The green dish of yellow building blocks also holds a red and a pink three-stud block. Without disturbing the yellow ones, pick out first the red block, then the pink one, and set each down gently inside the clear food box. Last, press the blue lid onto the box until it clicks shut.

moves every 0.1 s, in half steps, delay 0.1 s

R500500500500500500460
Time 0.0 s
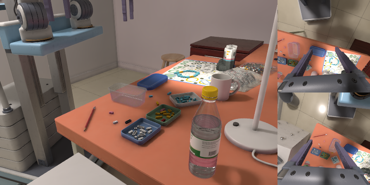C524 R437513447500600500533500594080e391430500 L490525543500600500533500594080e434431579

R506504498500504500460
R514510496500508500460
R528522490500518500475
R546536485500530500500
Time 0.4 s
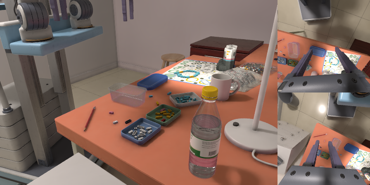C524 R438513446500600500535500594018e391430500 L490525543500600500533500594080e434431579

R559548482500540500500
R569556478500546500500
R571558477500548500500
R574558475499550498500
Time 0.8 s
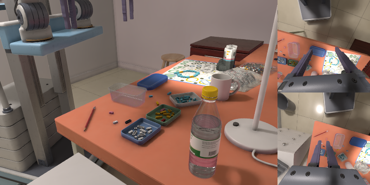C524 R447521443499600500554500584016e398430493 L490525543500600500533500594080e434431579

R575558477499550498500
R575558477499550498500
R573560478499550498500
R572560476499548498500
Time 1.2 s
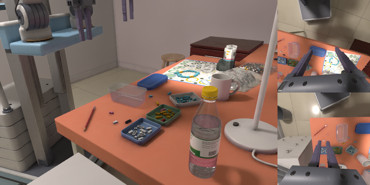C524 R459530439500600500575500566016e409433484 L490525543500600500533500594080e434431579

R572558476500548500500
R572558476500548500500
R574558475500550500500
R574560475499550498500
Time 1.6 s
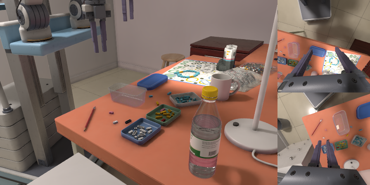C524 R471540436499600500590501543016e420439476 L490525543500600500533500594080e434431579

R574560475499550498500
R572560476499550498500
R573558478499548498500
R573558478499548498500
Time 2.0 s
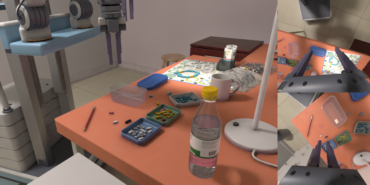C524 R483549432500600500599500517016e431447470 L490525543500600500533500594080e434431579

R572558476499548498500
R574558475500550500500
R574558475500550500500
R574560475500550500500
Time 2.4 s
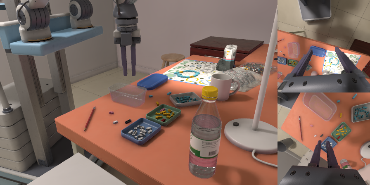C524 R495559428500600500599500489016e441457465 L490525543500600500533500594080e434431579

R572560476499550498500
R573560478499548498500
R571558479499548498500
R571558479499548498500
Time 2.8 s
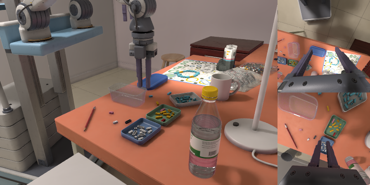C524 R506568424500600500593500463016e450470461 L490525543500600500533500594080e434431579

R565558479499548498500
R557560480500546500500
R544560486500534500500
R532560489500520500500
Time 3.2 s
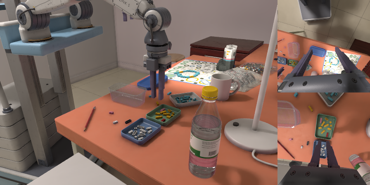C524 R517578421500600500580501440016e458487458 L490525543500600500533500594080e434431579

R521550493
R514538496
R508524499
R504514498
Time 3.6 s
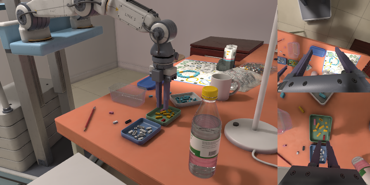C524 R520586420499600500576501435016e461500457 L490525543500600500533500594080e434431579

hold
hold
hold
R498502501
R498510501
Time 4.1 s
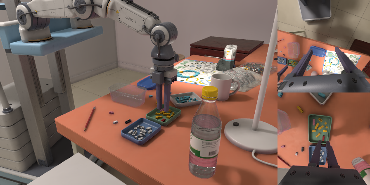C524 R520587419500600500576500435016e461502456 L490525543500600500533500594080e434431579

R497520499
R497536499
R497548497500498500500
R498548496
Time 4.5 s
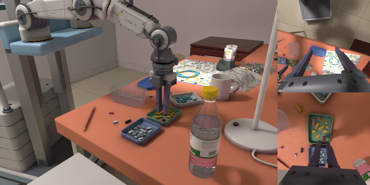C524 R520591419500600500576500435016e461504456 L490525543500600500533500594080e434431579

R499540498
R499528498
R500520500
R500514500
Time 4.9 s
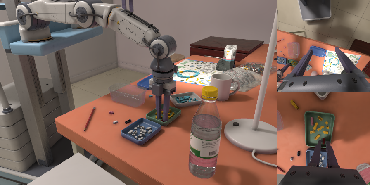C524 R520597419500600500577500436016e461509456 L490525543500600500533500594080e434431579

hold
R500504500
hold
hold
R500500500500500500496
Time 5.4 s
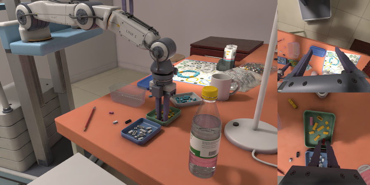C524 R520599419500600500577500436016e461511456 L490525543500600500533500594080e434431579

hold
R500500500500500500496
R500500500500500500497
R500500500500500500497
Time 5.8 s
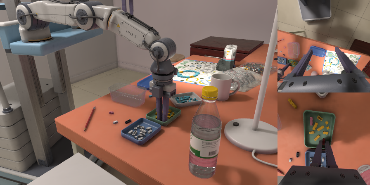C524 R520599419500600500577500436011e461511456 L490525543500600500533500594080e434431579

hold
R498500501500500500497
hold
R500492500
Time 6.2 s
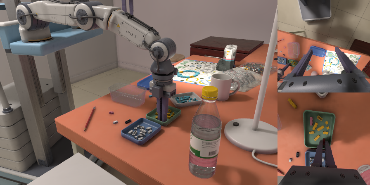C524 R520599419500600500577500436007e461511456 L490525543500600500533500594080e434431579

R500482500
R499462503499498498500
R494442511500494500500
R485426526500486500500
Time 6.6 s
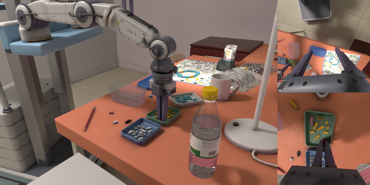C524 R520596419500600500577500436007e461508456 L490525543500600500533500594080e434431579

R470420547500478500500
R460428565500470500500
R453444574500462500500
R450462577501458502500
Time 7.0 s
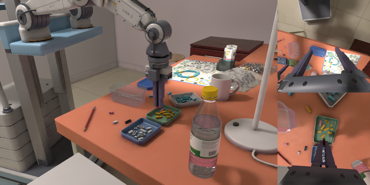C524 R516584425500600500583500444007e459489459 L490525543500600500533500594080e434431579

R446476583501454502500
R443484587501450502500
R441490592500448500500
R439492593500448500500
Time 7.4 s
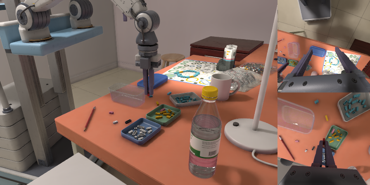C524 R508579438500600500594500466007e455473466 L490525543500600500533500594080e434431579

R439494593500448500500
R444498584501452502500
R454506571501460502500
R466512553501472502500
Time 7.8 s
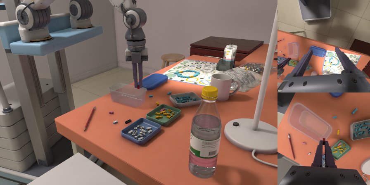C524 R499578452501600499600499495007e451462473 L490525543500600500533500594080e434431579

R478516535
R488514518500492500500
R495512509
hold
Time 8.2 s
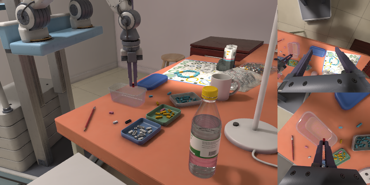C524 R494580459500600500600500507007e451460477 L490525543500600500533500594080e434431579

hold
R500502500
hold
hold
hold
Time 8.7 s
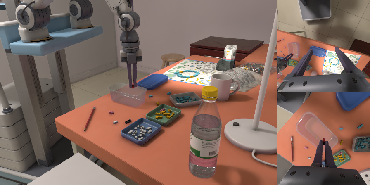C524 R494581460500600500600500508007e451460477 L490525543500600500533500594080e434431579

R500512500
R500526500
R498552501
R498572501
R496574502
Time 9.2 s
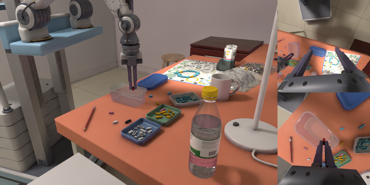C524 R494585460500600500600500508007e453463476 L490525543500600500533500594080e434431579

R498564501
R498546501
R500534500
R500520500
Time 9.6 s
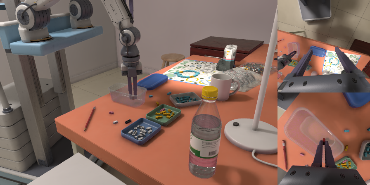C524 R494596460500600500600500508007e457470474 L490525543500600500533500594080e434431579

R500512500
hold
hold
hold
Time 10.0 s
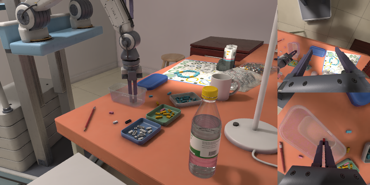C524 R494598460500600500600500508007e458472474 L490525543500600500533500594080e434431579

R500500500500500500507
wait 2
R500500500
R500494500
R500486500
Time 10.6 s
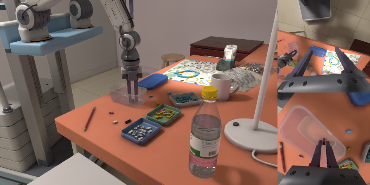C524 R494598460500600500600500508014e458472474 L490525543500600500533500594080e434431579

R500464500
R500440500
R502420499
R507410495
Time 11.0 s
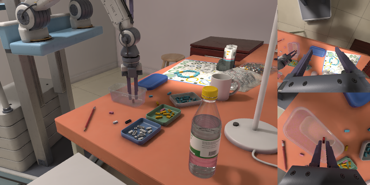C524 R494594460500600500600500508014e456468475 L490525543500600500533500594080e434431579

R515418489500494500513
R525438481500480500500
R534460473501468502500
R544480466501458502500
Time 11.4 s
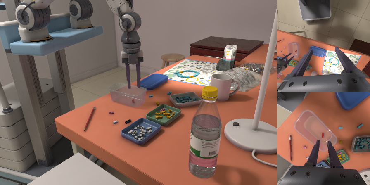C524 R496581459500600500599500511027e451461476 L490525543500600500533500594080e434431579

R551492461500454500500
R554498458500454500500
R556500457500454500500
R554500458500454500500
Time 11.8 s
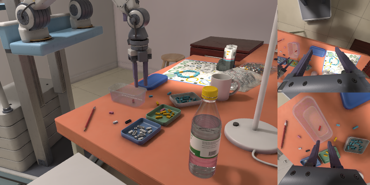C524 R503578453500600500594500535027e453465474 L490525543500600500533500594080e434431579

R557502459500454500500
R558504456499454498500
R556510457499454498500
R551516461499454498500
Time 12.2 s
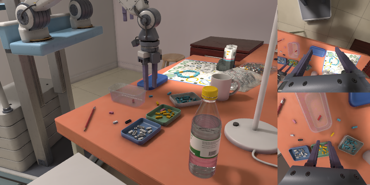C524 R512579446500600500582500557027e457473470 L490525543500600500533500594080e434431579

R541526468500462500500
R531536476500476500500
R520538485
R510532494
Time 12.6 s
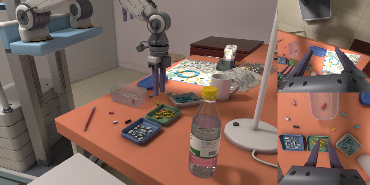C524 R519582440500600500568500574027e461483467 L490525543500600500533500594080e434431579

R506522498
R502512499
R500508500
hold
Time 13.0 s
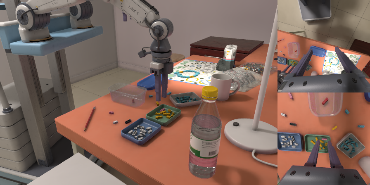C524 R521587439500600500566500575027e463487466 L490525543500600500533500594080e434431579

hold
R500500500
hold
hold
R500508500500498500503
